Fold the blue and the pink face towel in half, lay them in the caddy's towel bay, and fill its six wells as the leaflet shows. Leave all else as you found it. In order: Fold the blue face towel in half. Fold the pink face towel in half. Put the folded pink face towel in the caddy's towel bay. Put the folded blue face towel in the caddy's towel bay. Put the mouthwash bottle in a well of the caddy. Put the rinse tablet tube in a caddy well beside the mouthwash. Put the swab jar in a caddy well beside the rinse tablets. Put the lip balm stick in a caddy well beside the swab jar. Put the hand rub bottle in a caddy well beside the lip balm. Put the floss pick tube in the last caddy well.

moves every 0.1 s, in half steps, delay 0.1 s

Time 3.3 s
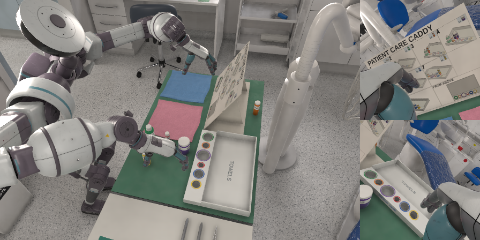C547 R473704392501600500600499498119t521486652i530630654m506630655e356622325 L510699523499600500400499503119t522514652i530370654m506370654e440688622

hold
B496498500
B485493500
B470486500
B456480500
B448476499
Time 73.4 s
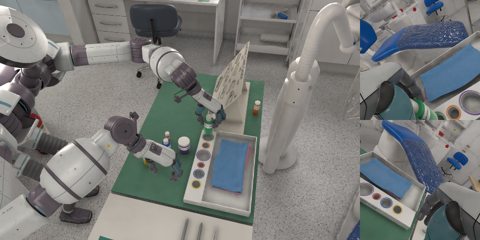C547 R473701381500600500597500475045t521525653i530591654m506591655e365667309 L518715449499600500403499525034t522471653i530417654m506415654e436685555

L500500500500500497500
hold
hold
L496502496
L490504490
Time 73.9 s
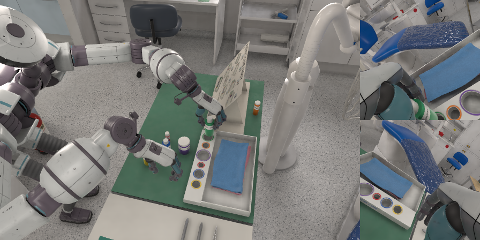C547 R473701381500600500597500475045t521525653i530591654m506591655e365667309 L519717449500600500403500525034t522471653i530417654m506415654e436686555

L490508490
L493510493
L497514497
L499516499
L500522500
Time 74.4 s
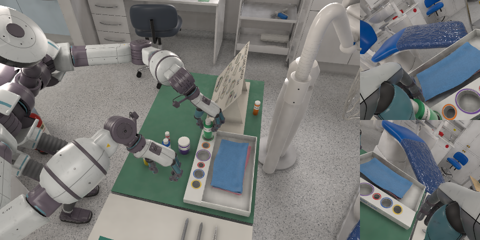C547 R473701381500600500597500475045t521525653i530591654m506591655e365667309 L517719448500600500403500525034t522471653i530417654m506415654e436688554

L500524500
L500526500
L500524500
L500518500
L500512500
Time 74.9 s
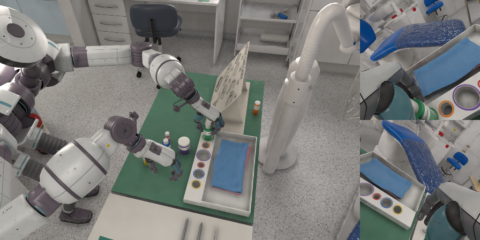C547 R473701381500600500597500475045t521525653i530591654m506591655e365667309 L517725448500600500403500525034t522471653i530417654m506415654e436691555

hold
hold
hold
L500502500t500493498i500504499m500503499
Lt500498500i500501500m500501500
Lt500501500i500499500m500499500
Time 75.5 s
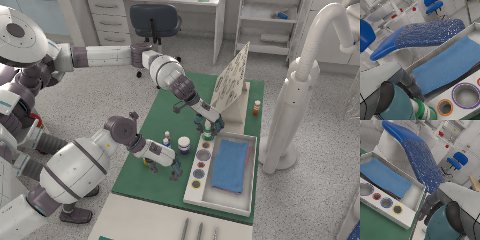C547 R473701381500600500597500475045t521525653i530591654m506591655e365667309 L517726448500600500403500525034t522471653i530417654m506415654e436692555

L500500500
Lt500501500i500499500m500499500
Li500499500m500499500
Lt500503500i500497500m500497500
Lt500506500i500491500m500493500
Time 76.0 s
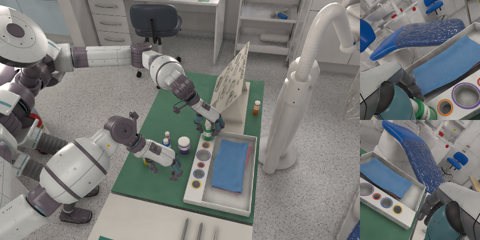C547 R473701381500600500597500475045t521525653i530591654m506591655e365667309 L517727448500600500403500525038t521472653i530415655m506413654e436692555

Lt500506500i500491500m500493500
hold
hold
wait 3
L500496500
L500482500e501484501
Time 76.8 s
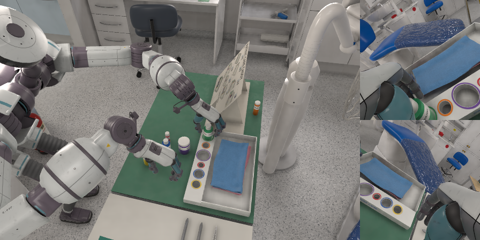C547 R473701381500600500597500475045t521525653i530591654m506591655e365667309 L517727448500600500403500525053t521479653i530405655m506405654e436692555

L500462500
L499438501
L497424500
L500430500
L501450499e504468496
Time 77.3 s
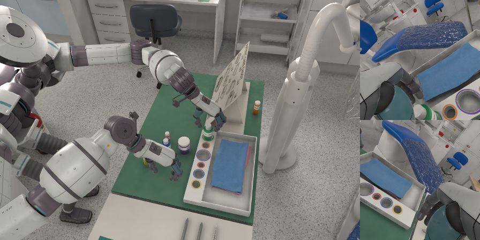C547 R473701381500600500597500475045t521525653i530591654m506591655e365667309 L517716448501600500403501525053t521479653i530405655m506405654e436686554

L500476500
hold
hold
hold
R500496500 L500496500
R500488500e504510501 L500488500e499514490
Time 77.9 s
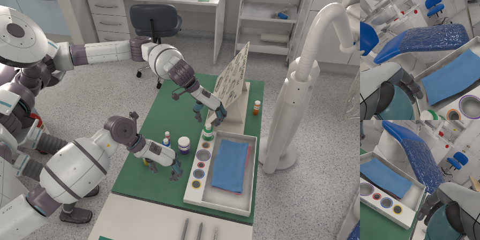C547 R473701381500600500597500475045t521525653i530591654m506591655e365667309 L517709448500600500403500525053t521479653i530405655m506405654e437682554

R500476500e506512503 L500474500e496518484
R500464500e506506506 L499464499e493510479
R500454500e506492506 L500452500e492494480
R499444501e507488507 L500444500501500499500e493486479
R499446501e507486507 L500446500e495484480
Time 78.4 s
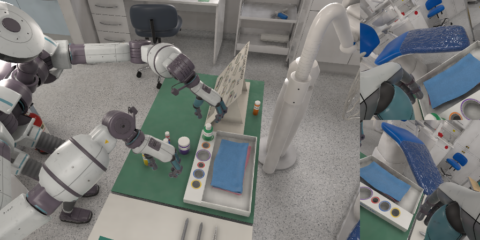C547 R473694381500600500597500475045t521525653i530591654m506591655e367668310 L517701448500600500403500525053t521479653i530405655m506405654e436684550

R500456500499500499500e506484506 L500456500e493482484
R501460499e503480506 L500460500e493478487
R500458500500500500500e503478506 L500456500e493474487
R500454500e504476507 L500454500e493472487
R500454500e504474507 L500452500e493470487
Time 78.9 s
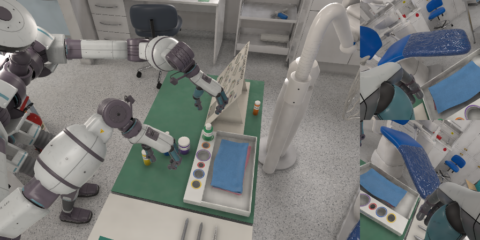C547 R473681381501600500597499475045t521525653i530591654m506591655e368663311 L517689448501600500403501525053t521479653i530405655m506405654e434678546

R500456500e503472506 L500456500e493470490
R500458500e503474506 L500458500e493470490
R500458503e504476507 L500458500e493470490
R501458501e503474506 L500458500e492470489
R500454500e501472507 L500454500e492468489
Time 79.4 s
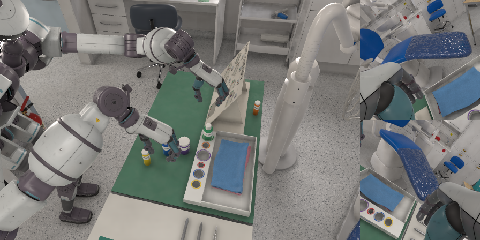C547 R473670381501600500597499475045t521525653i530591654m506591655e369657313 L517678448501600500403501525053t521479653i530405655m506405654e433671543

R499456499e501472507 L500456500e492468489
R500456500e501474507 L500456500e492468489
R500460500e503476509 L499462499e490472487
R501460501e501476510 L501458499e489470486
R500462500e501478510 L501460499e486472483
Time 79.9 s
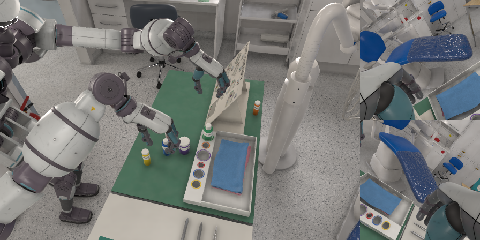C547 R473659381501600500597499475045t521525653i530591654m506591655e369650315 L517667448501600500403501525053t521479653i530405655m506405654e431663539

R500466500e500480511 L500466500e485474484
R500478500e497484511 L500480500e482480484
Re500500511 L500496500e485498484
R501502499499500501500 L500504500e492510486
R501508501 L500510500
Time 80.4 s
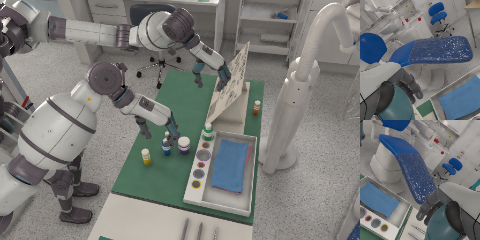C547 R473652381501600500597499475045t521525653i530591654m506591655e369646317 L517660448501600500403501525053t521479653i530405655m506405654e427657535

L503498500500500500500
hold
hold
hold
B508501497
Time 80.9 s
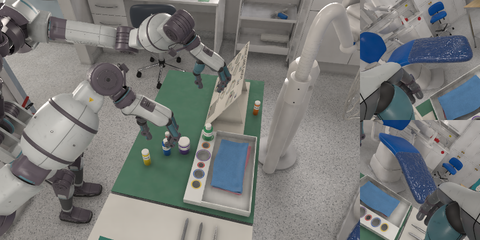C547 R473653381500600500597500475045t521525653i530591654m506591655e370647318 L517661448500600500403500525053t521479653i530405655m506405654e427659534

B522502493
B538504487
R514508500501500501500 B551505483
R516510499 B558506480
B559506480
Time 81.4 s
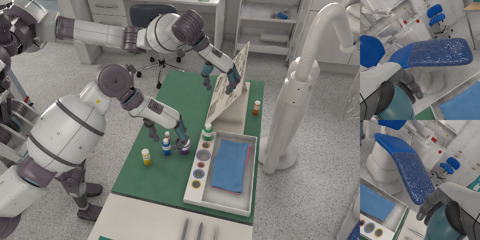C547 R482652377501600500596499472045t521525653i530591654m506591655e377647316 L528660442501600500404501528053t521479653i530405655m506405654e441659531

B552505482
B539504486
B523503491
L489490500
hold
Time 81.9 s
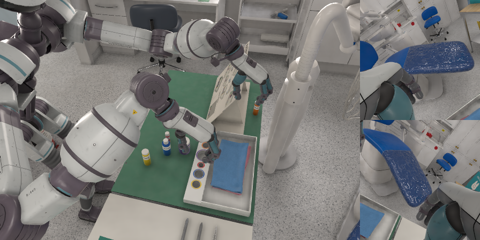C547 R502654368500600500594500467045t521525653i530591654m506591655e392647313 L551662430500600500406500533053t521479653i530405655m506405654e468659524

hold
hold
hold
hold
hold
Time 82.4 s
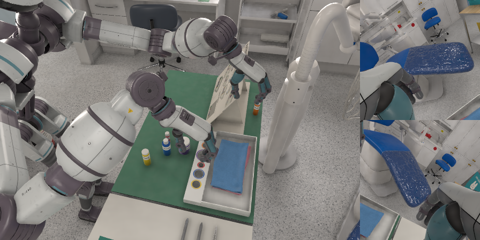C547 R500652368501600500594499467045t521525653i530591654m506591655e392647313 L549660430501600500406501534053t521479653i530405655m506405654e468659524

hold
hold
hold
L513510519500498503500t500497500i500502500m500501500
L525520543501494507500i500501500m501500500
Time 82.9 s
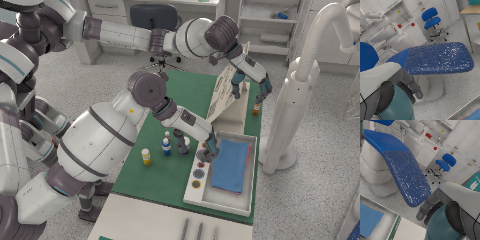C547 R501652368500600500594500467045t521525653i530591654m506591655e392647313 L550660430501600500406501534053t521479653i530405655m506405654e468658524

L540530573503490511500t500494500i500503500m500501500
L549532590503490514500t500499500i500501500
L554528601503488517500t500499500i500501500
L556520602503488517500t500501500i500501500m500502500
L556514602504486516500t500501500
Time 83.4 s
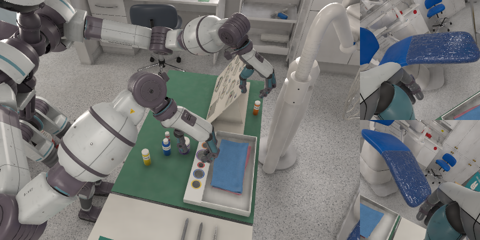C547 R501653368500600500594500467045t521525653i530591654m506591655e392647313 L559667447490600501404490527047t521475653i530408655m506406654e468658530

L556516602504486516500e510462518
L551530595504488516500
L549550590503490514500
L539580571503492511500
L532596558503492509500
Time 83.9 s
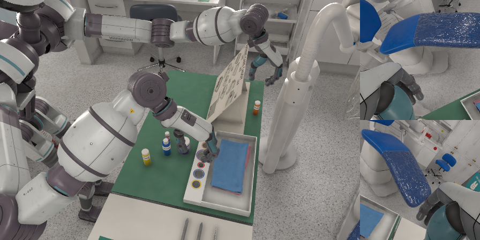C547 R501653368500600500594500467045t521525653i530591654m506591655e392647313 L572674472475597502404475516047t521475653i530409655m506408654e469651533

L525606546503494506500
L524608544503494506500
L524606541503494506500
L524602541503494506500
L518586533
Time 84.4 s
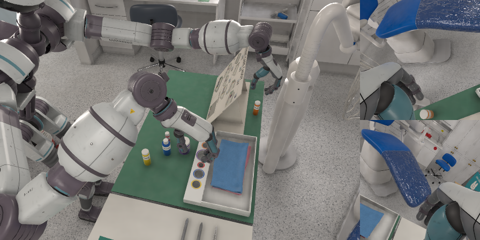C547 R501653368500600500594500467045t521525653i530591654m506591655e392647313 L579699485468595502406468510047t521476653i530409655m506408654e468656531

L512562524501498501500
L507532513
L503510503
hold
L499500499501500499500
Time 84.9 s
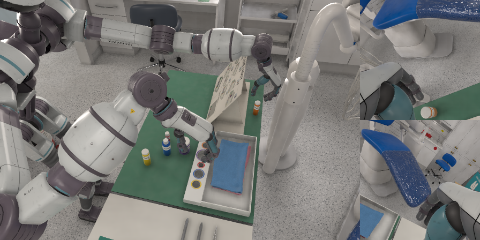C547 R501653368500600500594500467045t521525653i530591654m506591655e392647313 L582712490465594502407465508047t521476653i530409655m506408654e468656528

hold
hold
L501516501t500497500i500502500m500503500
L501534501m500501500
L501554501t500499500i500501500
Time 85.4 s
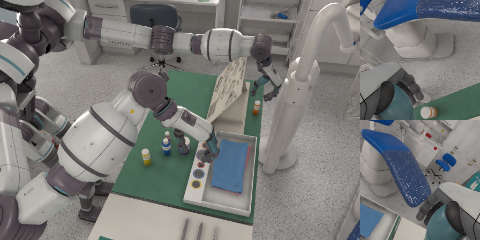C547 R501653368500600500594500467045t521525653i530591654m506591655e392647313 L582713490466594503406466508046t521475653i530409655m506409654e468657528

L503560500t500499500i500501500m500501500
L501556499t500495499i500504499m500502500
L500546500t500499500i500501500m500499500
L500526500t500501500m500501500
hold
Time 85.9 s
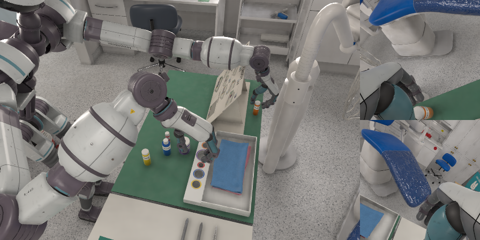C547 R501653368500600500594500467045t521525653i530591654m506591655e392647313 L582726490466594503406466508039t522471653i530413654m506411654e467660524

Li500499500m500501500
hold
hold
Lt500497500i500504500m500503500
Lt500496500m500504500
L500498500t500496500i500505500m500504500
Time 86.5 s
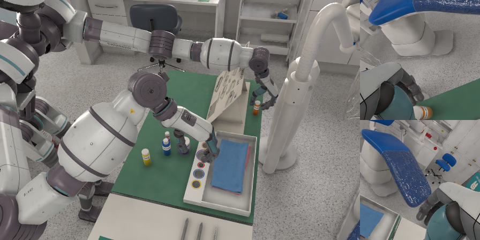C547 R501653368500600500594500467045t521525653i530591654m506591655e392647313 L582728490466594503406466508038t521471653i530413655m506413654e467661524

Lt500496500i500505500m500504500
Lt500496500i500505500m500504500
Li500505500m500504500
Lt500496500i500505500m500504500
Lt500496500i500505500m500504500
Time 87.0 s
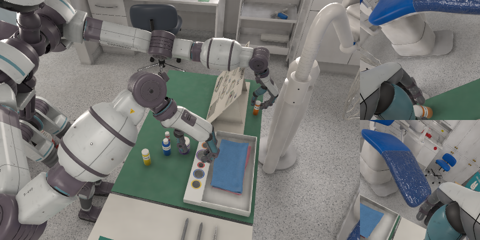C547 R501653368500600500594500467045t521525653i530591654m506591655e392647313 L582728490466594503406466508025t522466653i530421655m506419654e467661524

Lt500499500i500505500m500505500
Lt500498500i500501500m500500499
Lt500494498i500503498m500500499
Lt501489497i500504498m500501499
Li500505498m500503499
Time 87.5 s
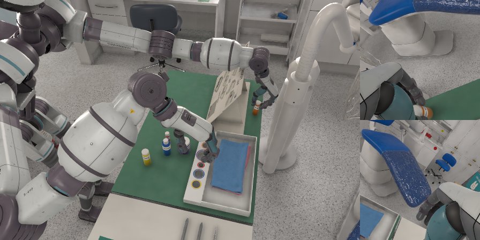C547 R501653368500600500594500467045t521525653i530591654m506591655e392647313 L582728490466594503406466508021t522464653i530424654m506421654e467661524

Li500506498m500504499
hold
hold
Li499505499
hold
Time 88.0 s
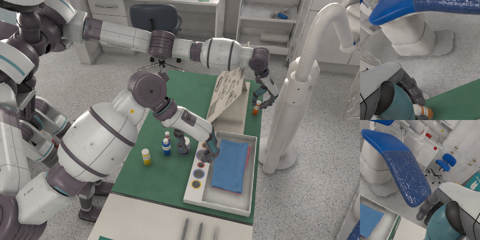C547 R501653368500600500594500467045t521525653i530591654m506591655e392647313 L582728490466594503406466508019t522462652i530425654m506421654e467661524

L500488500
L500466500
L497440491e505484520
L493420476500502500500
L484430449499504499500
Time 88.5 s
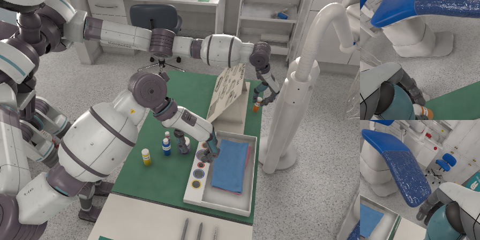C547 R501653368500600500594500467045t521525653i530591654m506591655e392647313 L582720489466594503406466508019t522462652i530425654m505421654e468659526

L475460415500506497500
L467492392500506497500
L466502382500508497500
L467500387499508496500
L467498387497508497500
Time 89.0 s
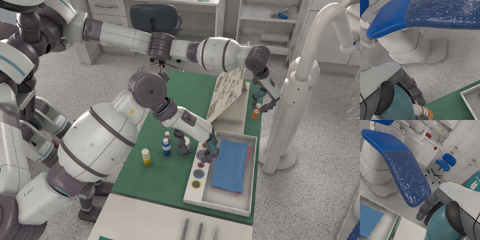C547 R501653368500600500594500467045t521525653i530591654m506591655e392647313 L576713469469595504406469512019t522462652i530425654m505421654e467662523

L460500391497506497500e493512462
L450502395499508496500
L436502406499510496500
L419500420499510496500
L403500444497510494500
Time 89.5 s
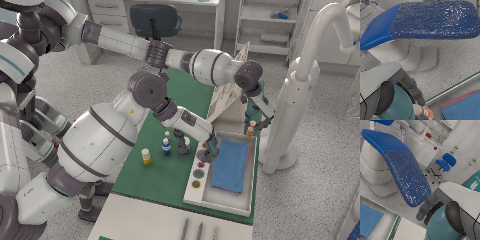C547 R501653368500600500594500467045t521525653i530591654m506591655e392647313 L564713442473596505406473519019t522462652i530425654m505421654e464668515

L390500468497510494500t499493498e474566553
L384500487499510496500e471562565
L384498502499510499500e470556566
L383502509499510499500e467556563
L384500513499510499500e465550562
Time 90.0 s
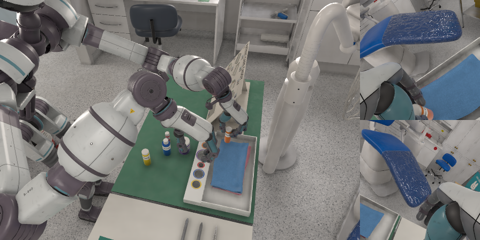C547 R501653368500600500594500467045t521525653i530591654m506591655e392647313 L537712434480598506406479528019t521462652i530425654m505421654e457684528

L402508512499508499500e470540549
L439520509
L472528505
L491518503
hold
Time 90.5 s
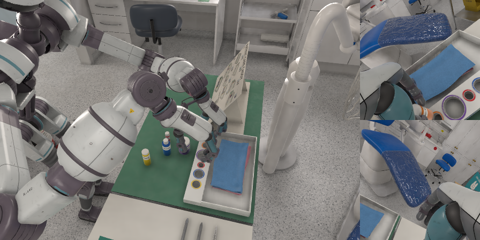C547 R501652368500600500594500467045t521525653i530591654m506591655e392647313 L517716437482598506407482533019t521462652i530425654m505421654e450694539

hold
hold
hold
hold
L492502494t501493499m501505498
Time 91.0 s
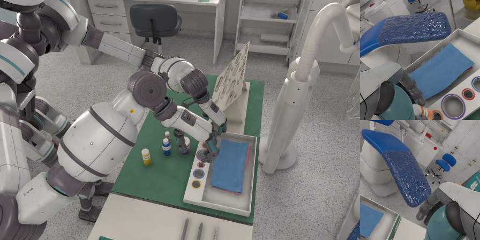C547 R501653368500600500594500467045t521525653i530591654m506591655e392647313 L517716437482598506407481533019t521462652i530425654m505421654e450694539

L483504491
L480508491
L487510496
L494514497
L499516499
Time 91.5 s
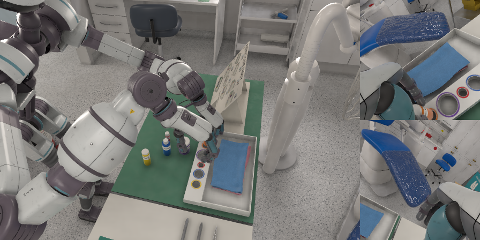C547 R501653368500600500594500467045t521525653i530591654m506591655e392647313 L514718436482598506407481533019t521462653i530425654m506421654e449695539

L500522500
L500524500
L499526501
L500522500
L501518501501500499500
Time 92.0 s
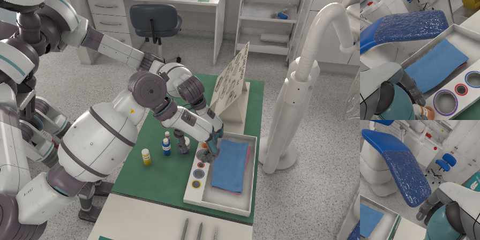C547 R501653368500600500594500467045t521525653i530591654m506591655e392647313 L514724436481598506408480533018t521462653i530426654m506421654e448698539

L501512501
L500506500
hold
hold
hold
